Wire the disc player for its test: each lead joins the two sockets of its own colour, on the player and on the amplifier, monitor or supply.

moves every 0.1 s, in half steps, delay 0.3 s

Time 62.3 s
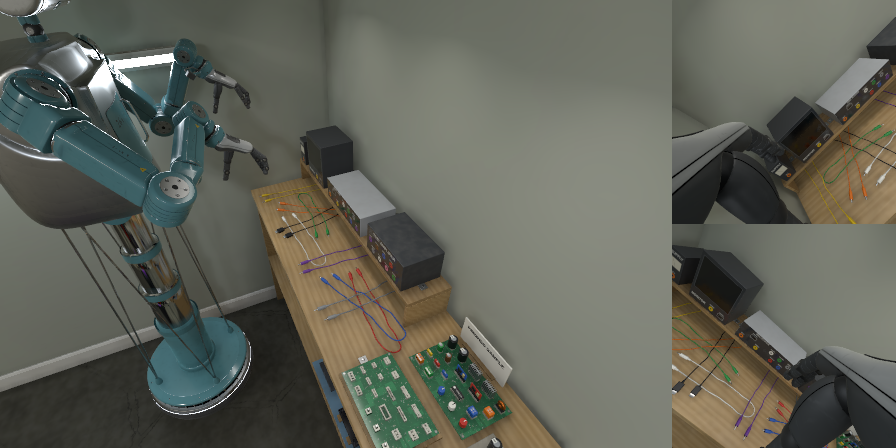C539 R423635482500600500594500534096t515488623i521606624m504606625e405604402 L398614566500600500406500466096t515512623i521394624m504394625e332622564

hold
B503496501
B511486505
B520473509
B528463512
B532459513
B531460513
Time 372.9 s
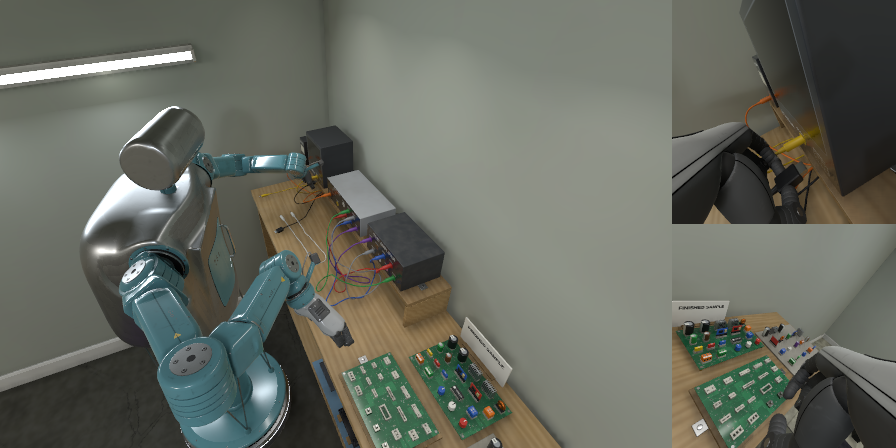C539 R491681369515598514568500427011t517528606i518566608m507543574e443622313 L463702566532594514539500408006t519468606i518439608m507455562e390669558

L517498506506508533500t500490496i502511494m500500501e556428516
L512498508504506527500t501488495i503513493e544446508
L510498508t500491496i502510494e525474502
L509500505
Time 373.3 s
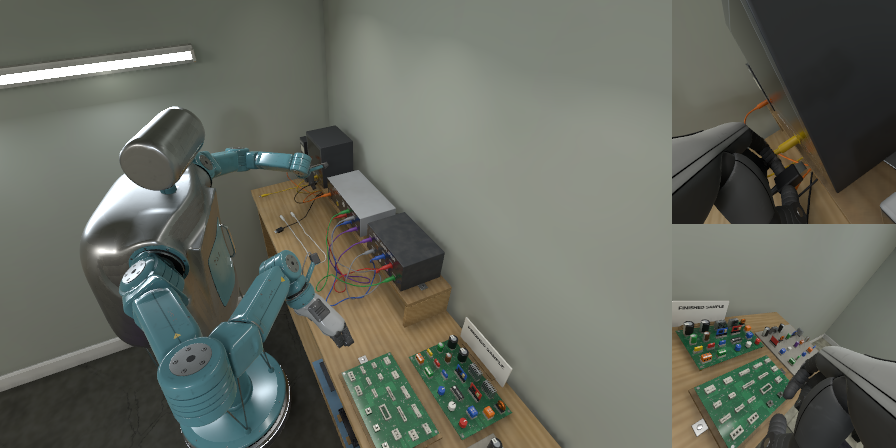C539 R491682369515598514568500426011t517528606i518566608m507543574e443623313 L465702567520597515535507407006t519468606i518439608m507455562e395664560

L511500504500500500500
L510500503
Li502510495
Lt502489495i503512493
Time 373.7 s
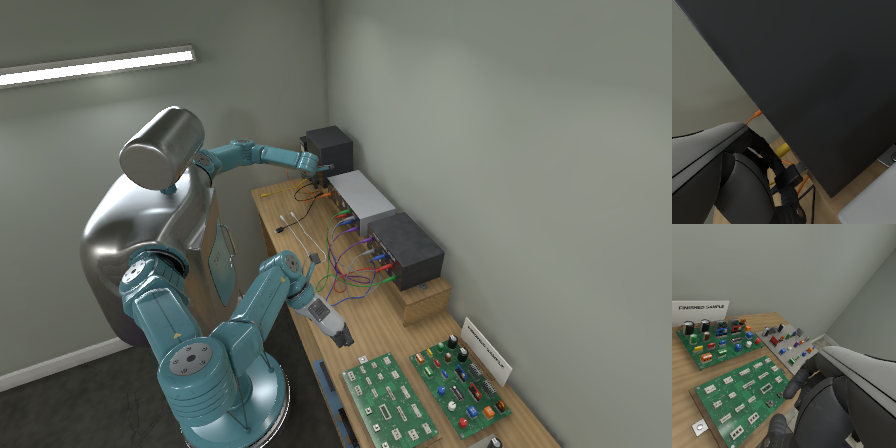C539 R491682369515598514568500427011t517528606i518566608m507543574e443622313 L467702568512598516533511406006t518468606i518439608m507455563e401657561

Lt502487494i503514492
Lt502485493i503516491
Lt502483491i502518489
L504498499t503480489i504520487
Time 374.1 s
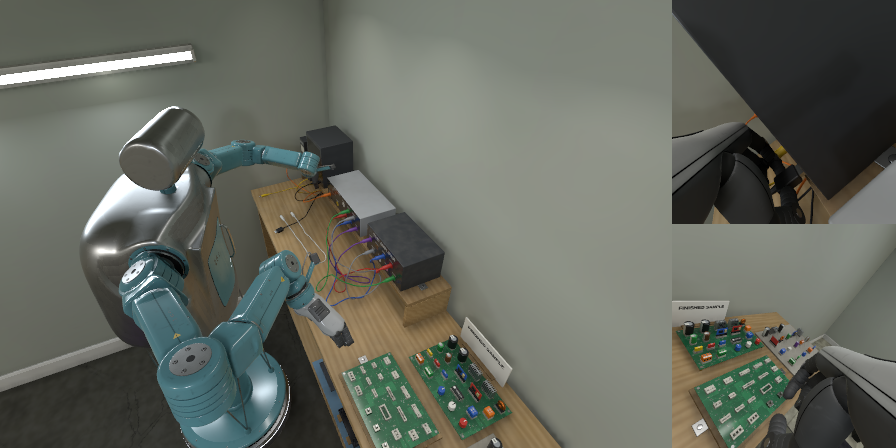C539 R490681369515598514568500427011t517528606i518566608m507543574e443622313 L467702568512598516533511406006t518468606i519439608m507455563e401657560

L506498502t503477487i505523485
L510498501i505523484
L512498502
L512498502t504477487
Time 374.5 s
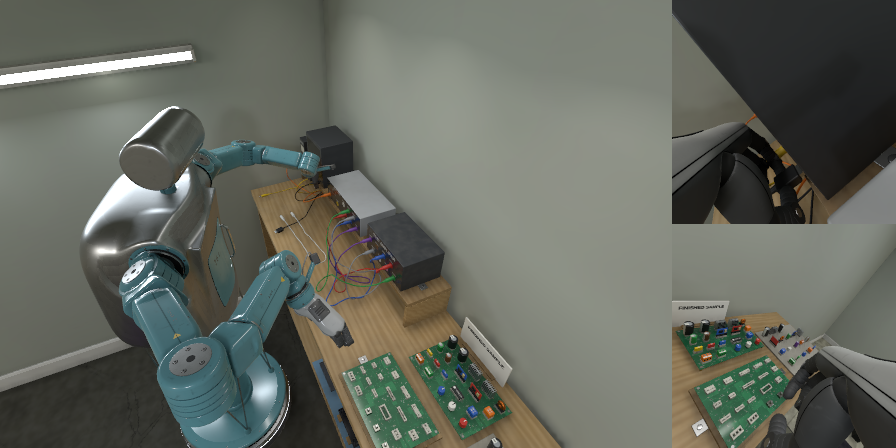C539 R490681369515598514568500427011t517528606i518566608m507543574e443622313 L467702568512598516533511406005t518467606i518439608m507455563e402657560

L513500500
hold
hold
hold
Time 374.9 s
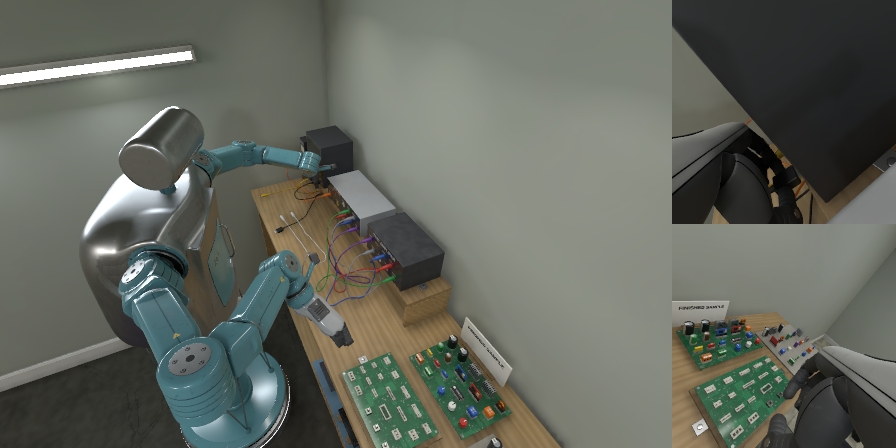C539 R490681369516598514568500427011t517528606i518566608m507543574e443622313 L468702569511598516533512406005t516467605i518439608m507455563e402657560

L513498500
L517498499
L519498500
L521500499
L523498499
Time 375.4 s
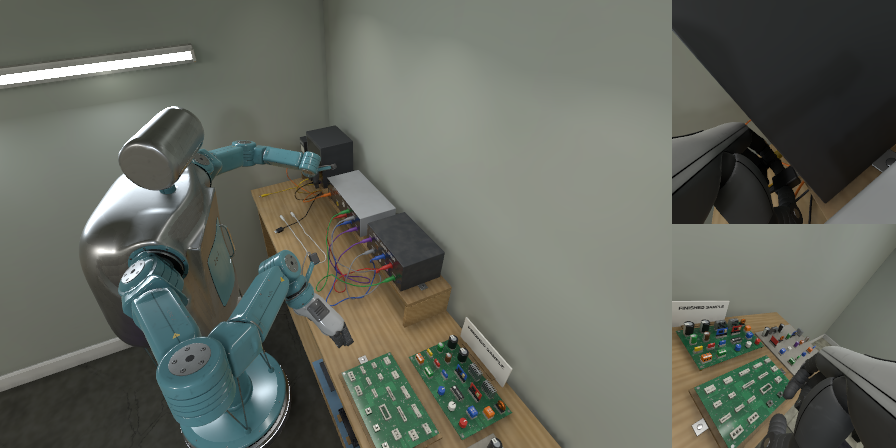C539 R490681369516598514568500427011t517528606i518566608m507543574e443622313 L468702569511598516533512406005t516467605i518439608m507455563e403657560

L524498497
hold
hold
hold
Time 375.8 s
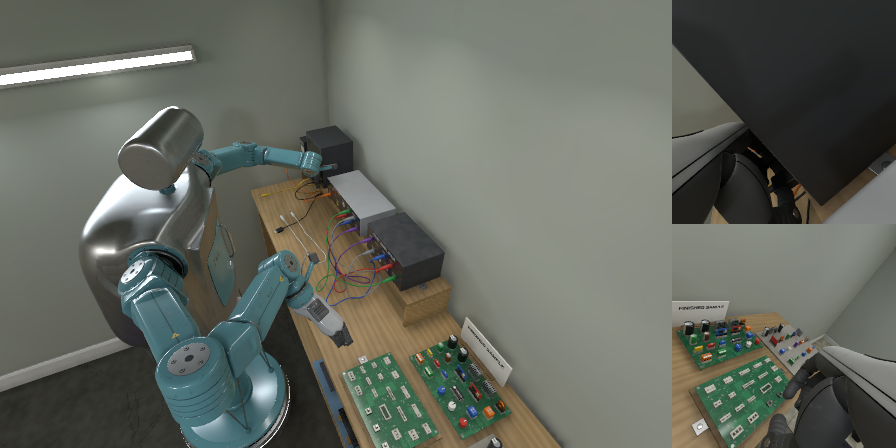C539 R490681369516598514568500427011t517528606i518566608m507543574e443622313 L469702569511598516534512406004t515466605i518439608m507455563e404658559

hold
L509498499t504480488i505522486
L500498500500500500500t502490496i502511495
Lt499500500i500501500
